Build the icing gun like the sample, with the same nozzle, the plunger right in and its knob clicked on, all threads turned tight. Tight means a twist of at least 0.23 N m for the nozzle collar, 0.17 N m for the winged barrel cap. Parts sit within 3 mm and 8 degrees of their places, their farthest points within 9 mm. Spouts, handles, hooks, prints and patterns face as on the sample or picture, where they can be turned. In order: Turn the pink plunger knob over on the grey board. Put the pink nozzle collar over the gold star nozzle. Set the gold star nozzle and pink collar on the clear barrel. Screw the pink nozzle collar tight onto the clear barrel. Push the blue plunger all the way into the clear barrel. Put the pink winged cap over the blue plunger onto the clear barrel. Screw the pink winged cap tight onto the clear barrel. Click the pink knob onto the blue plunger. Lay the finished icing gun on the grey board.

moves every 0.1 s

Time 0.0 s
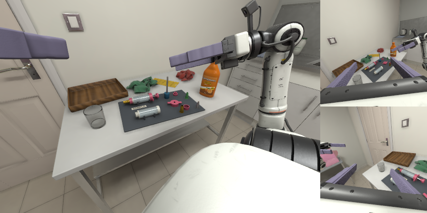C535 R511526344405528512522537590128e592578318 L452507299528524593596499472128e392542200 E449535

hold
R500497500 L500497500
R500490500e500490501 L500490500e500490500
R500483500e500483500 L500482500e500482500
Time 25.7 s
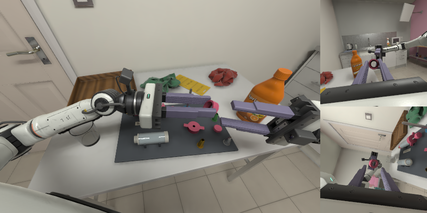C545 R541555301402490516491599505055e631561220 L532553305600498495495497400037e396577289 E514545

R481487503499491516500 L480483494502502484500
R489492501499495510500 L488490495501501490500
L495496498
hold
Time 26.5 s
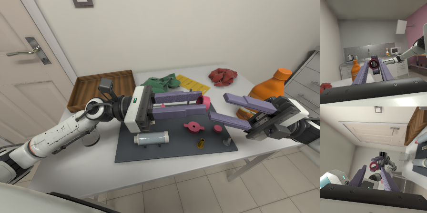C545 R535552302404473507474596502055e626569227 L526548303598482494494500400037e396587278 E514545

R479496502500499498500
R479495502
R484496502
R488497501
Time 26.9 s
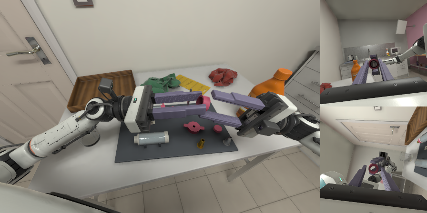C545 R527550303403475506475597501055e625570231 L526548303598482494494500400037e396587278 E514545

R490498500
R495499500
hold
R500500500
R500500500500500500460
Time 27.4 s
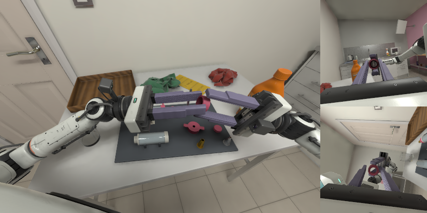C545 R524549303403475506475597501055e624571232 L526548303598482494494500400037e396587278 E514545

R500500500500500500460
R500500500500500500460
hold
R500500500500500500462
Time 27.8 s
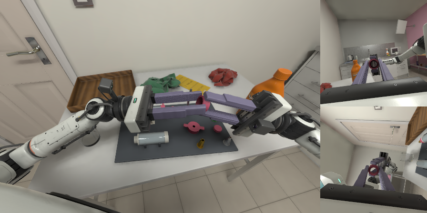C545 R524549303403475506475597501038e624571232 L526548303598483494494500400037e396587278 E514545

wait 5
L500500500500500500518
hold
hold
hold
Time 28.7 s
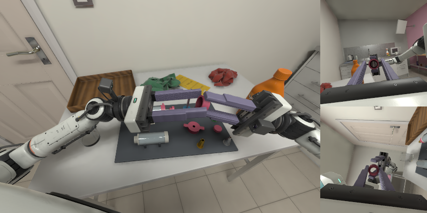C545 R524549303403475506475597501038e624571232 L526548303598483494494500400055e396587279 E514545

hold
hold
R506502500 L494501500500500500508
R517505499 L482503501
R523512499502501494500 L472510504500500504500
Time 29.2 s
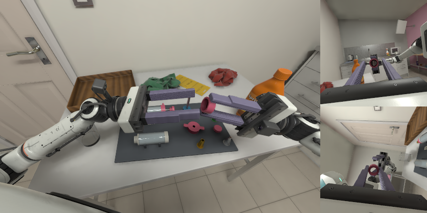C545 R529551303403476506476597502038e625570231 L521549303598483494494500400063e394587275 E514545

R519521501505501483500 L467520507500500513500
R512528503508500473500 L466529510500499522500
R506532505510499468500 L465537512499498530500
R503533505511498465500 L466542513499498535500
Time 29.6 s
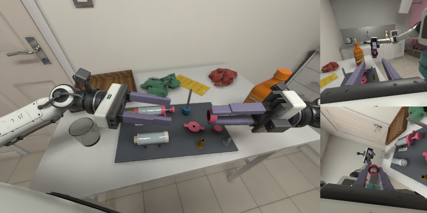C545 R534564304402517505517597515038e629560231 L506563308598521496496497400063e378568273 E514545

R503534505510497464500 L467545513500497536500
R504534505510495464500 L470548513500496536500
R505533505510493464500 L474550510500496536500
R507532506508492464500 L478550508500496534500
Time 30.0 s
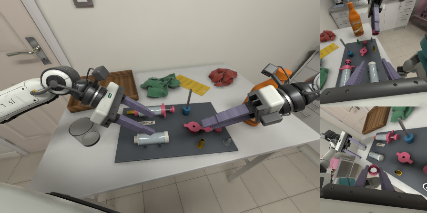C545 R536578306424565504563571532038e628550241 L493585313573568500503497400063e377556280 E514545

R509531506507491465500 L483547506500496532500
R509529506506490465500 L487539504501496527500
R509528505505489465500 L491528503501497519500
R509527505503488465500e470477542 L494517501500498512500
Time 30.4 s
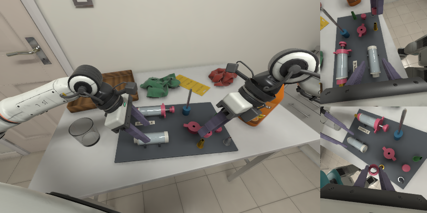C545 R540591309468595501583527549038e620542258 L488600315545589504509500400063e388561291 E514545

R510527505501487466500 L497507500
R508524504500490474500
R504523502500495486500
R502518500500498495500
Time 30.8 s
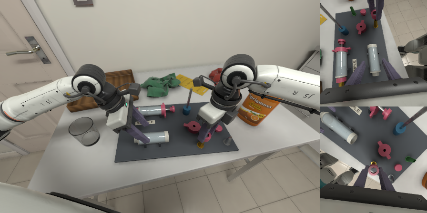C545 R543601310501600499581500559038e607536271 L488600315542590504510500400063e390561293 E514545

R501509499
hold
hold
hold
hold
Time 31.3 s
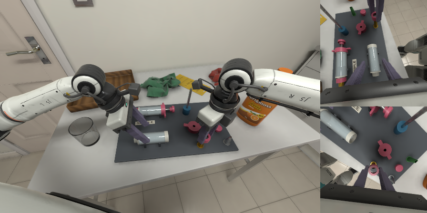C545 R543602310500600499581500559038e607537271 L488600314543590504510500400063e390561293 E514545

R499507501 L503508500
R498515501 L506517500500500501500
R498518500 L508520501
R499516500 L508518501
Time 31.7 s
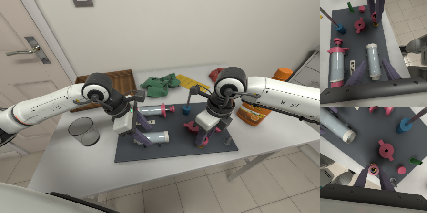C545 R542609310500600499581500559038e606540272 L490607315542591504510500400063e392564293 E514545

R500515500500500500500 L506514500
R500515500 L504510500
R500513500 L504508501
R500511500 L504507501
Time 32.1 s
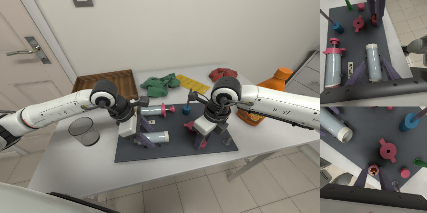C545 R542615310500600499581500559038e606543272 L493611315542591504510500400063e393567294 E514545

R500507500
hold
hold
R500499500500500500510 L500500500500500500460
L500500500500500500460
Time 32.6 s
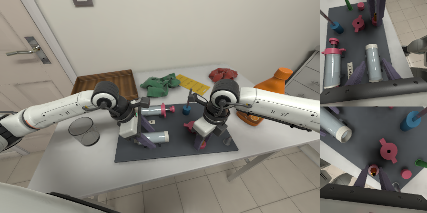C545 R542616310500600499581500559038e606544272 L493612315542591504510500400063e394567294 E514545

L500500500500500500460
hold
hold
hold
hold
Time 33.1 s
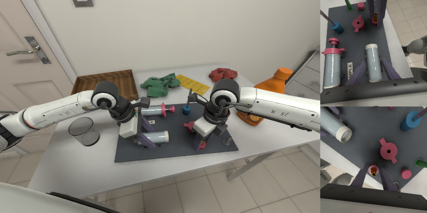C545 R542616310500600499581500559048e606544272 L493612315542591504510500400051e394567294 E514545

L500500500500500500460
L500500500500500500460
L500500500500500500490
L500500500500500500490
L500500500500500500490
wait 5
R500495500
R500489500
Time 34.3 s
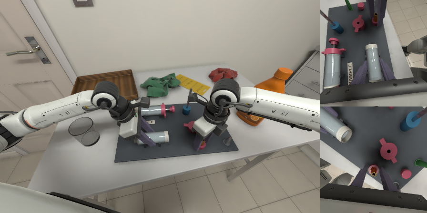C545 R542615310500600499581500559048e606543272 L493612315542591504510500400045e394567294 E514545

R500488500
R500490500501500501500
R500494500
R500498500500500500500
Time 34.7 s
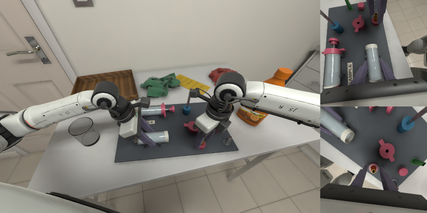C545 R542611310499600500581500559048e607542271 L493612315542591504510500400045e394567294 E514545

hold
R500500501500500500466
hold
R500500500
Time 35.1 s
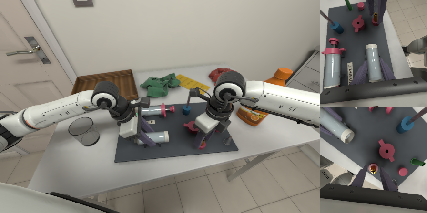C545 R542610311500600500581500559048e607541271 L493612315542591504510500400045e394567294 E514545

hold
hold
hold
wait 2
R500488500 L500489500
